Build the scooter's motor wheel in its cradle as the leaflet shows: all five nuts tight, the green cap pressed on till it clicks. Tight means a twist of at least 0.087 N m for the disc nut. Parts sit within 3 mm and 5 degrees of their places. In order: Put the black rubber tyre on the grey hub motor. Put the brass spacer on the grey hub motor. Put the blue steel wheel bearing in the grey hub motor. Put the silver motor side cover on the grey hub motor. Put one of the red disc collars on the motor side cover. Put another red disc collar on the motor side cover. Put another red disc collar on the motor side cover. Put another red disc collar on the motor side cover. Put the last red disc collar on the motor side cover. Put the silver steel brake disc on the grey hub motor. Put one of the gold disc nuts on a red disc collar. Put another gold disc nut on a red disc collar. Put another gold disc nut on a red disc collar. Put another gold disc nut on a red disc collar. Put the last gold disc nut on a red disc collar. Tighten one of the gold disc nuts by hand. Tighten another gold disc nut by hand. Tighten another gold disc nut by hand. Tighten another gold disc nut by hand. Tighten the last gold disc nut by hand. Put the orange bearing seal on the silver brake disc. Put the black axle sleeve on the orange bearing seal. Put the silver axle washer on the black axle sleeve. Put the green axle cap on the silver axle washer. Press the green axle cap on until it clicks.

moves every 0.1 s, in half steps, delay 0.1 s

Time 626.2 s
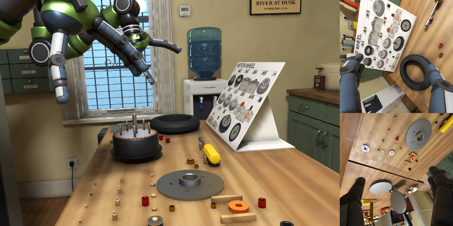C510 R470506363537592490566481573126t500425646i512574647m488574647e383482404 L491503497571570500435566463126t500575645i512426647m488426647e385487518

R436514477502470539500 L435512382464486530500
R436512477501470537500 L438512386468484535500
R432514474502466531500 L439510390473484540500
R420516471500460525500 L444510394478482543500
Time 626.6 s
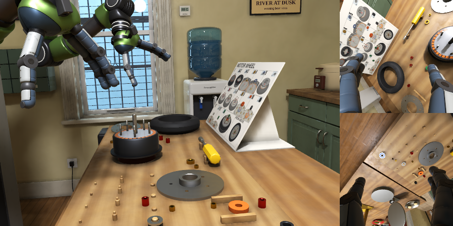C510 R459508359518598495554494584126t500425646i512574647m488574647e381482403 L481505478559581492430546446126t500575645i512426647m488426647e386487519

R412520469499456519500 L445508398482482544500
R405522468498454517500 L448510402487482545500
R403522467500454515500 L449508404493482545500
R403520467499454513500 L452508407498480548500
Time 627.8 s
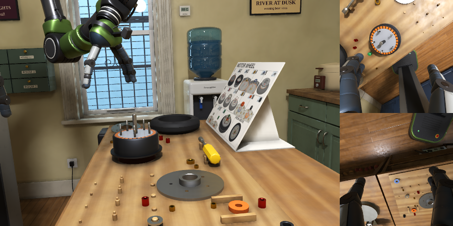C510 R427516348500600500503500600126t500425646i512574647m488574647e359487410 L459510439501600500438501422126t500575645i512426647m488426647e407484503

hold
L499498502
hold
hold
L501500504
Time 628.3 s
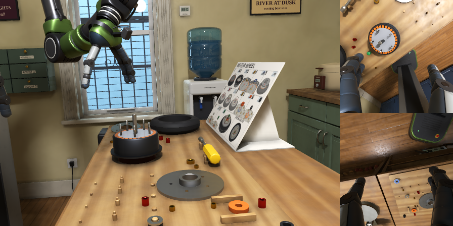C510 R427516348500600500503500600126t500425646i512574647m488574647e359487410 L459510439500600501437501422126t500575645i512426647m488426647e407484503

R497498503 L502502508
L502502508
hold
hold
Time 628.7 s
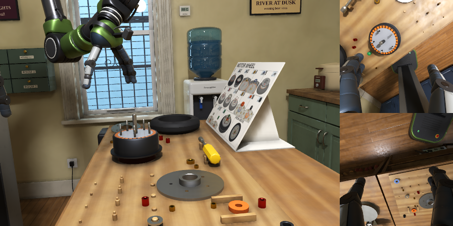C510 R427516348500600500503500600126t500425646i512574647m488574647e358487410 L460510439500600500437501422126t500575645i512426647m488426647e407484503

hold
B500500501
B502496509
B506488523
B510479539
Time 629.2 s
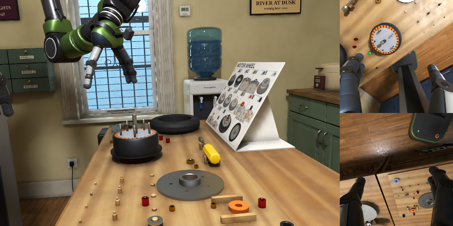C510 R431515349500600500500500600126t500425646i512574647m488574647e360487408 L461510441500600500440500420126t500575645i512426647m488426647e407484503

B514473553
B517468564
B519464570
B519463572
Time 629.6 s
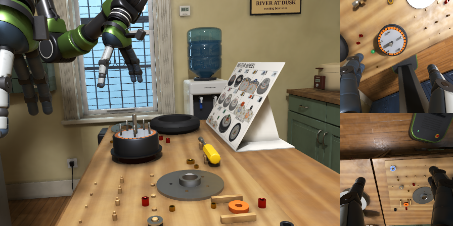C510 R454516349500600500482500598126t500425646i512574647m488574647e374487396 L467510445500600501455501411126t500575645i512426647m488426647e403484497

B518466569
B516470562
B513475551
B509481538
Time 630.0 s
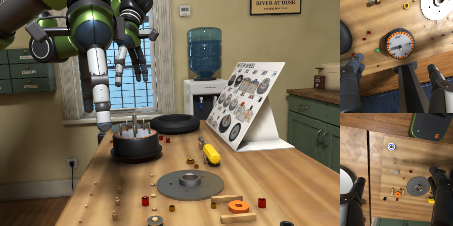C510 R477516355500600500465500594126t500425646i512574647m488574647e390487387 L473510452500600501472501404126t500575645i512426647m488426647e400484492

B505489521
hold
hold
hold
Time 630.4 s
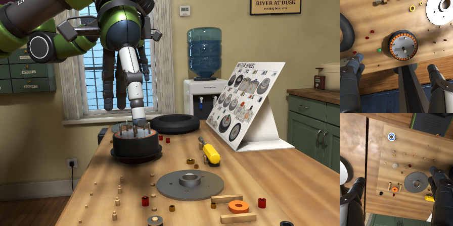C510 R482516357500600500461500592126t500425646i512574647m488574647e393487385 L474510454500600501475501403126t500575645i512426647m488426647e399484490

hold
hold
hold
R500504498 L500504498
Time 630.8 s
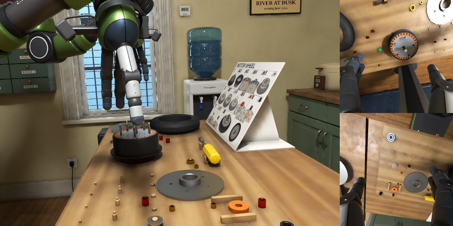C510 R482516357500600500461500592126t500425646i512574647m488574647e393487385 L474510454500600501475501403126t500575645i512426647m488426647e399484490

R496516501e500518500 L496516501e500518500
R494534501e500536500 L494534501e500536500
R497550503e500552500 L497552503e500552500
R499556502e502556500 L499558502e502556500
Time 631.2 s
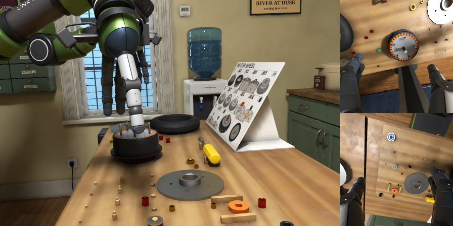C510 R481520357500600500461500592126t500425646i512574647m488574647e393491385 L473515454500600501475501403126t500575645i512426647m488426647e399489490

R500554500e504556499 L500554500e504556499
R498540500e504544499 L498538500e504544499
R498520500
hold
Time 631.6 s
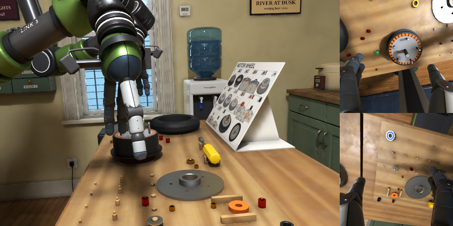C510 R482528357500600500461500592126t500425646i512574647m488574647e393499385 L474522454500600501475501403126t500575645i512426647m488426647e399496490

hold
hold
hold
hold
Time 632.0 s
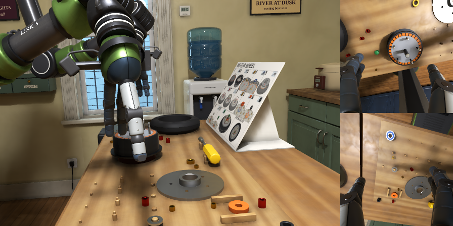C510 R481528357500600500461500592126t500425646i512574647m488574647e393499385 L473522454500600501475501403126t500575645i512426647m488426647e399497490

L507506535496494499500t500492500i500508500m500508500
L516512572493488498500t500488500i500512500m500512500
L525518607489484497500t500489500i500511500m500511500
L528520625487480497500t500489500i500511500m500511500
L530522633487480497500t500489500i500511500m500511500
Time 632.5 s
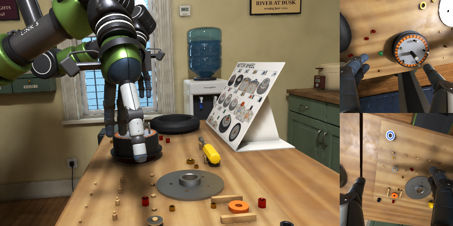C510 R482528357500600500461500592126t500425646i512574647m488574647e393499385 L477524465501600496481497402107t500563646i512439647m488439647e398497494

L531524637487478497500t500489500i500511500m500511500
L531524637487478497500t500489500i500511500m500511500
L531524637487478497500t500489500i500511500m500511500
L530524635487478499500t500489500i500511500m500511500
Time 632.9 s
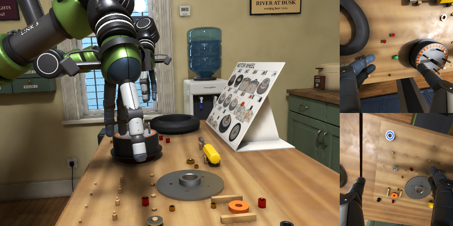C510 R482528357500600500461500592126t500425646i512574647m488574647e393499385 L482528486503599488493488401080t500549646i512452647m488452647e399497500

L530526635487480499500t500497500i500502500m500502500
L532526634487480499500t500486498i500511499m500511499
L530528635485480500500t500498500i500502500m500502500
L530528635485478500500t500486497i500512498m500512498
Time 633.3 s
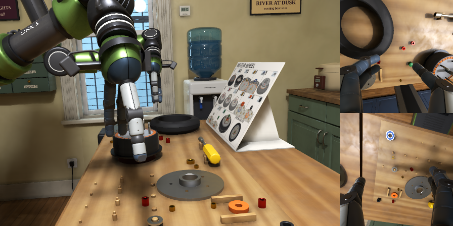C510 R481528357500600500461500592126t500425646i512574647m488574647e393499385 L488533508505598481504480402058t500537645i512462647m488462647e405495507

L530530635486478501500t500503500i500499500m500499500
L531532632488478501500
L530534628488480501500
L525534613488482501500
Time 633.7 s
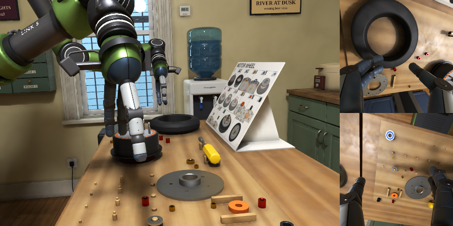C510 R481528357500600500461500592126t500425646i512574647m488574647e393499385 L493538530507596473517472405057t500537645i512463646m488463646e413489519

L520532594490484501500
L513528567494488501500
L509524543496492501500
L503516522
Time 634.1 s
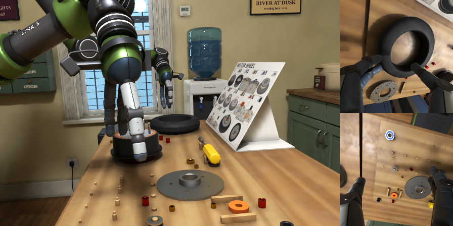C510 R482528358500600500461500592126t500425646i512574647m488574647e393499385 L497544545509594467525466409059t500539645i512462647m488462647e419483528

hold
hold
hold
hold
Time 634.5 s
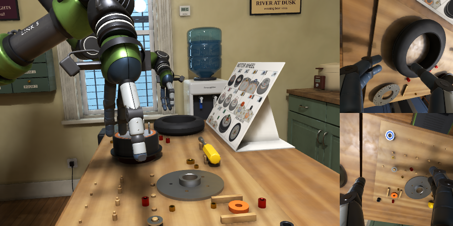C510 R481528357500600500461500592126t500425646i512574647m488574647e393499385 L497545547509594467526466410059t500539645i512462647m488462647e420482529

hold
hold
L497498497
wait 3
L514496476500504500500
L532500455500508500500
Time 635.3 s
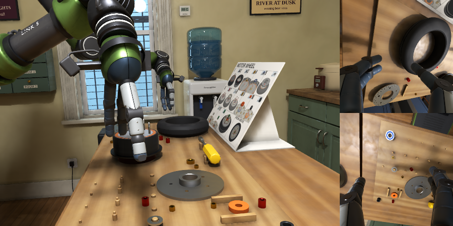C510 R481528357500600500461500592126t500425646i512574647m488574647e393499385 L497545546509594467526466410059t500539645i512462647m488462647e420482529

L544518437500514500500
L544540437500516498500
L532552455
L516554475
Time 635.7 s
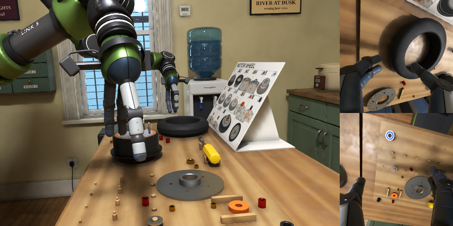C510 R482528357500600500461500592126t500425646i512574647m488574647e393499385 L504549537507594466519466408059t500539645i512462647m488462647e428478528

L504546491
L498534499502500500500
L496518499
L496508499
